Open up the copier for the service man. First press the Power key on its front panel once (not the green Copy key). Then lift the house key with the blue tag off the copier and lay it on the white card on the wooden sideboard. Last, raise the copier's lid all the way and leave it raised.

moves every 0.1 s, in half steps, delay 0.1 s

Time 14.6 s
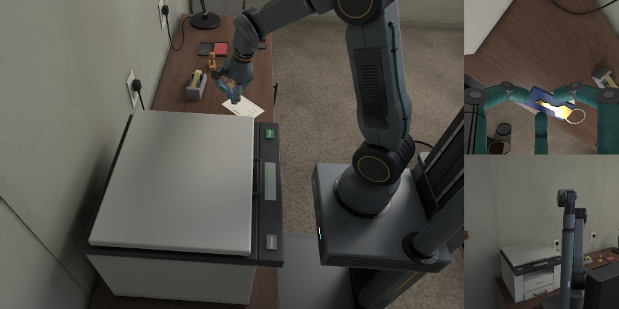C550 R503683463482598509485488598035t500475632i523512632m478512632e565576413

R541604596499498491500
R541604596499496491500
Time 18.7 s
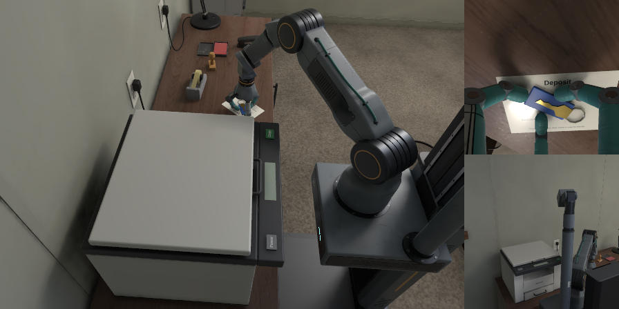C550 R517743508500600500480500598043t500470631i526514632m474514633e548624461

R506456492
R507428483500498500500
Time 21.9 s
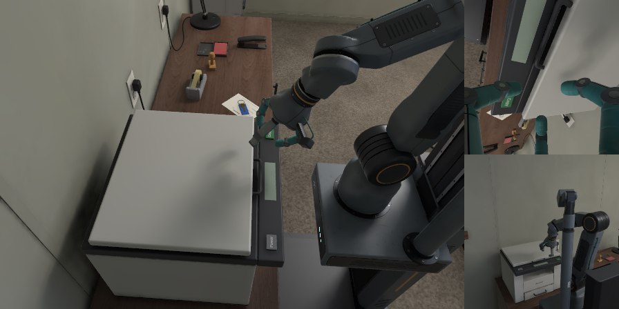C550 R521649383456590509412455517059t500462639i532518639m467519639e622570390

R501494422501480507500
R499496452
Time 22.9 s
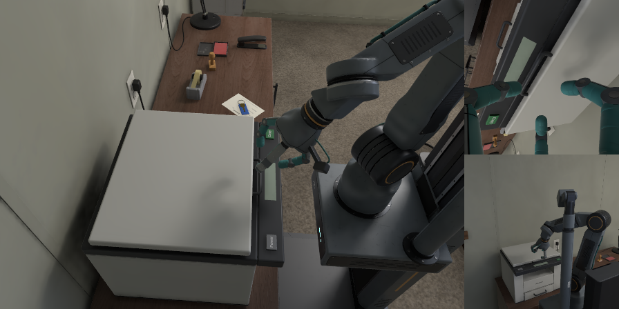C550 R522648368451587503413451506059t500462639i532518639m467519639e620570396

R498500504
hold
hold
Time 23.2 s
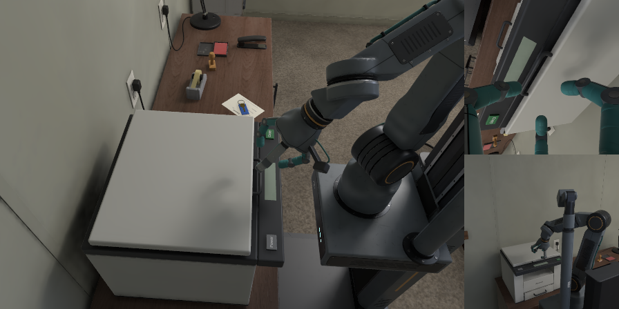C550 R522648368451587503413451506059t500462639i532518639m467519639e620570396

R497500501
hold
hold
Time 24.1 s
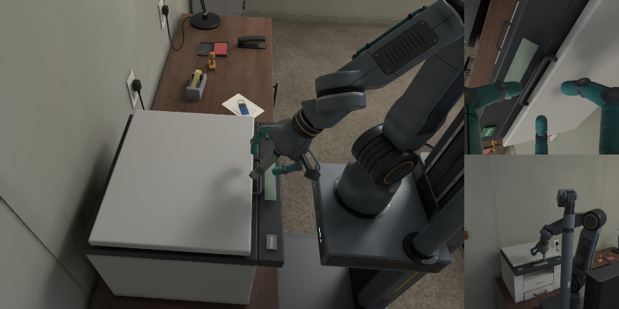C550 R518657368452588503412452506059t500462639i532518639m467519639e615568393

R466536503501498503500
R463520504500498504500
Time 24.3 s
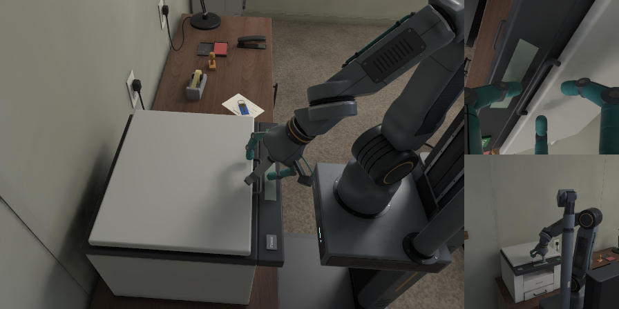C550 R515662368452588503412452505059t500462639i532518639m467519639e609567390

R462506503501500507500
R464502502501500507500t500500501
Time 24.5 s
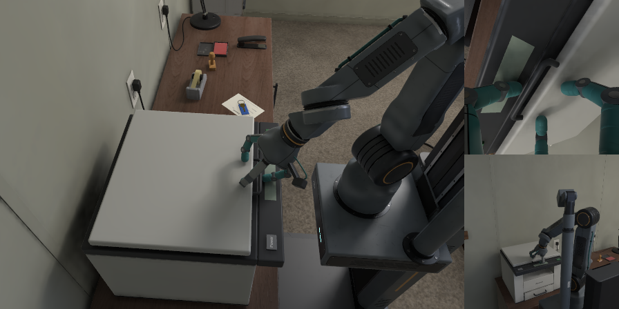C550 R513662368451587503413451505058t500463638i532518639m467519639e607567390

R473500502499500506500
R478500501t500501502
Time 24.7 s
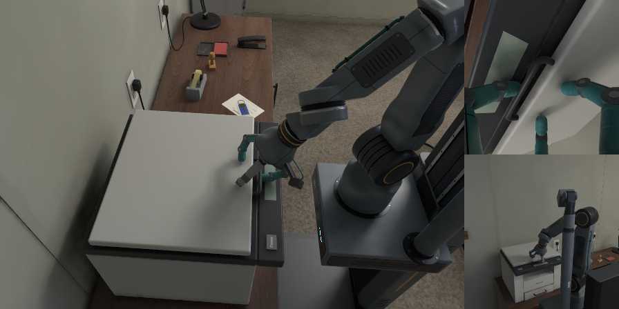C550 R512662368450587504413450505060t500461638i532518639m467519639e606567389

R481490503t500503502
R484474502
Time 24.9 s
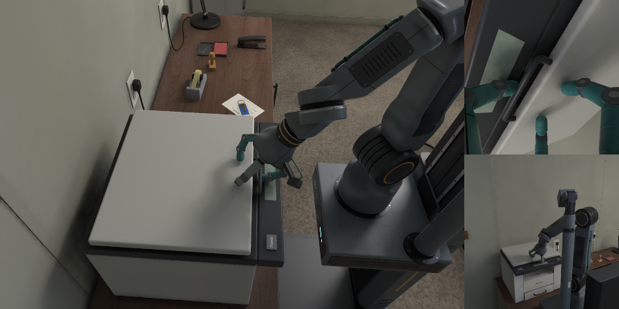C550 R510662368450586503414450505060t500460639i532518639m467519639e605567388

R488450503500500504500t500504501
R490428502501500507500
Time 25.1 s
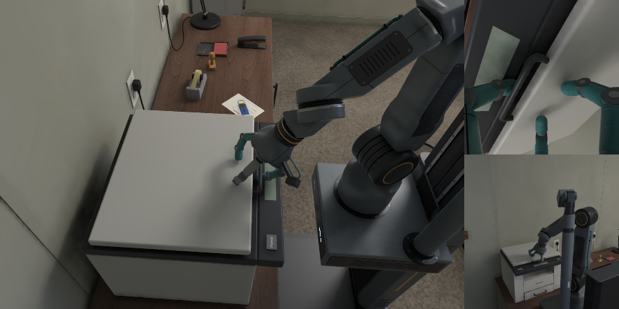C550 R510659369449586503414449505063t500455641i532518639m467519639e606567389

R493422501501500509500t500510498
R493434501t500512498
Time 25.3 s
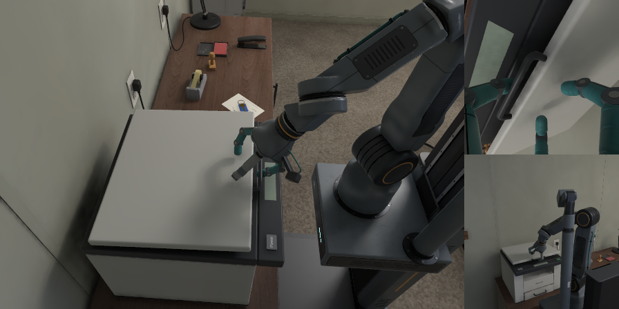C550 R509654369447585503415447505063t500455642i532518639m467519639e609567390

R492464503501500509500t500513497
R488492502500500511500t500513496
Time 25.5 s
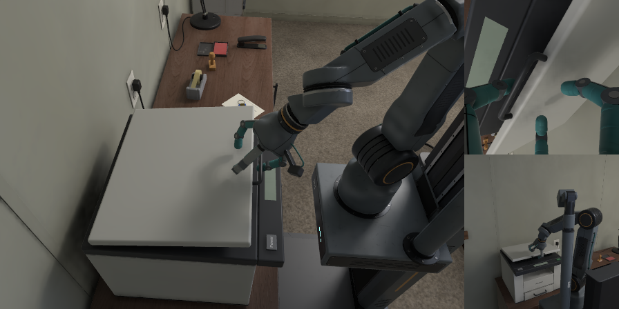C550 R509650369446584503416446505062t500457641i532518639m467519639e611567391

R480508502501500513500t500512496
R469508502501500513500t500510496
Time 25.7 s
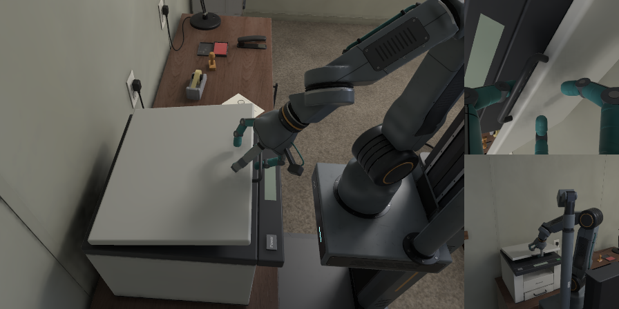C550 R508650369444583504418444505059t500462640i532518639m467519639e612567391

R466494503502500512500
R464478502502498512500
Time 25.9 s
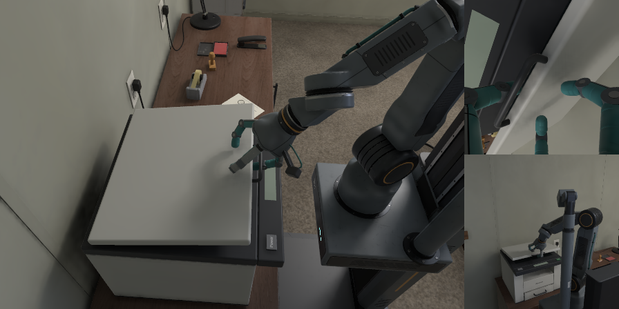C550 R507651369441581504419441505059t500462639i532518639m467519639e611567391

R473450502
R478424501499500506500
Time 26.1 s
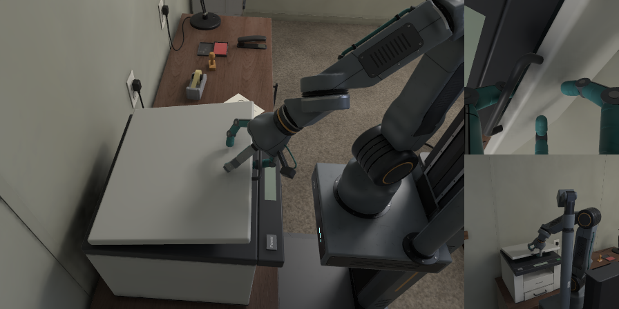C550 R504650369439579504421439505058t500464639i532518639m467519639e609567390

R473396502499500506500t500506498
R464380502
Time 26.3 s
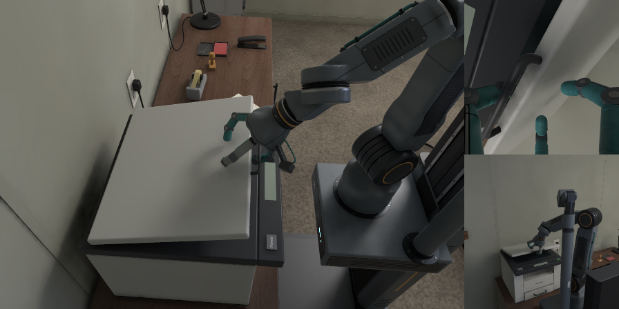C550 R502644369438578504422438505058t500464639i532518639m467519639e610567390

R455370503500500504500t500506498
R446368503500500504500
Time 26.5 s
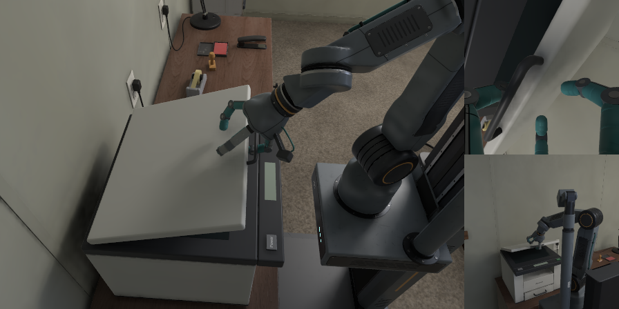C550 R500635369437577504423437505058t500464639i532518639m467519639e612567391

R437370504499500506500t500505498
R430374505501500507500
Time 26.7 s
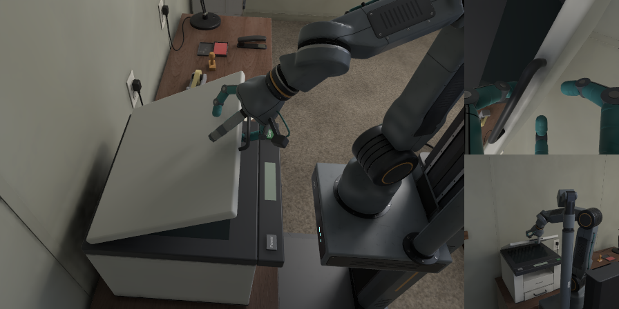C550 R496625369436577504423436505058t500464639i532518639m467519639e611567390

R423378506501500509500t500505499
R417384506500500511500
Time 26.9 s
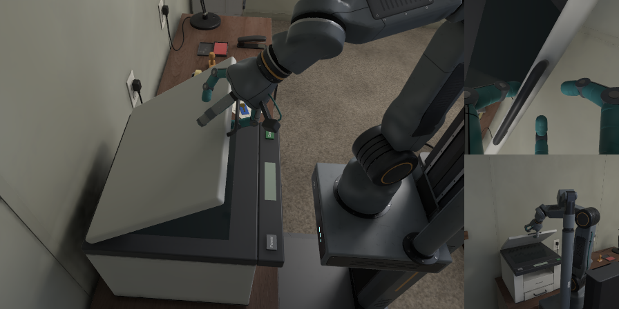C550 R490616370435576504425435505058t500463639i532518639m467519639e608567389

R410388507501500513500
R401394507501500513500
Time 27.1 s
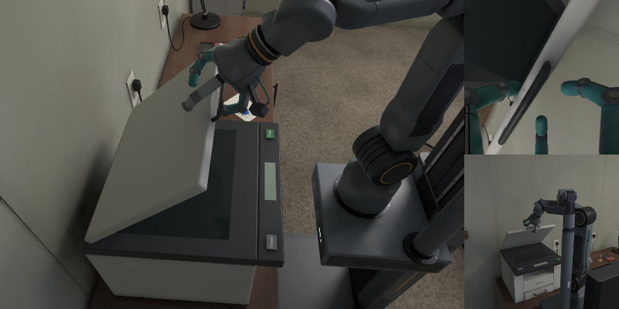C550 R484607370433574504426433505059t500462639i532518639m467519639e603566387

R395402507501500513500
R390410507500500515500
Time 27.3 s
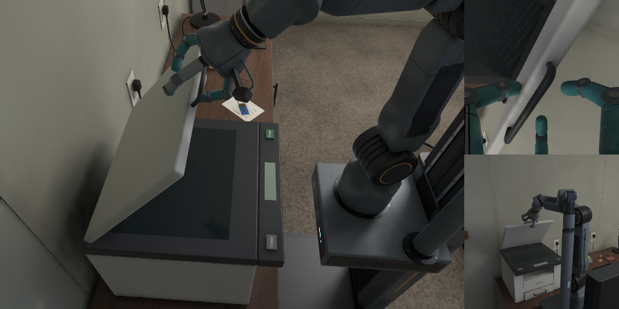C550 R476599371430572505428430504059t500462640i532518639m467519639e597566386

R388420508501500518500
R385428509501500518500
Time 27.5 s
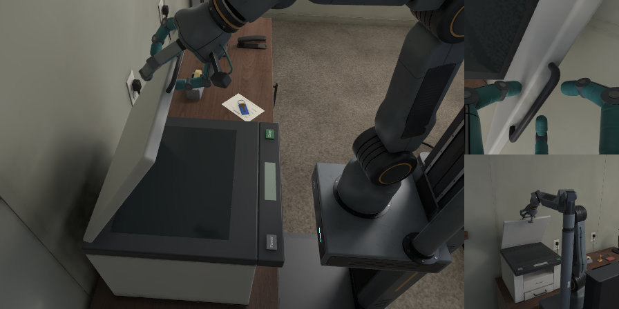C550 R466591371427568505432427504059t500462640i532518639m467519639e586567384

R387440510503500519500t500506497
R394450509501500518500
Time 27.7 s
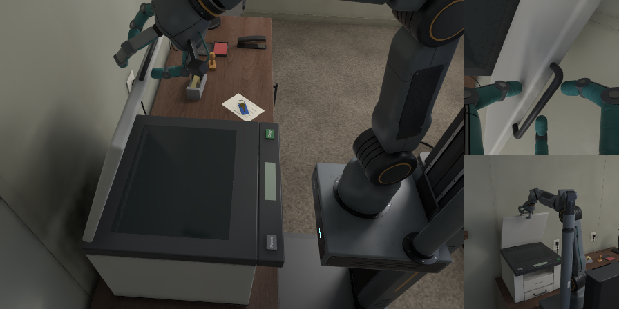C550 R459586371425566505434425504059t500463640i532518639m467519639e582568383

R412464508502500516500
R434474506501500513500
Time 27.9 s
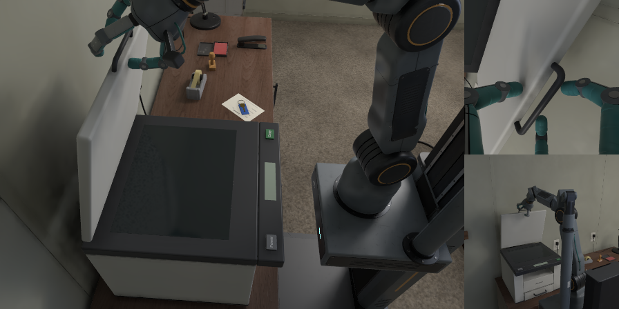C550 R450583372422563505437422504058t500464638i532518639m467519639e574569382

R458484506t500504499
hold
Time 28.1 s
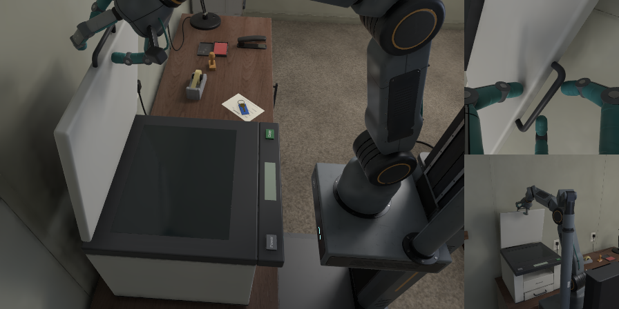C550 R445581372420560505440420504057t500465638i532518639m467519639e568571381

Rt500503500
hold
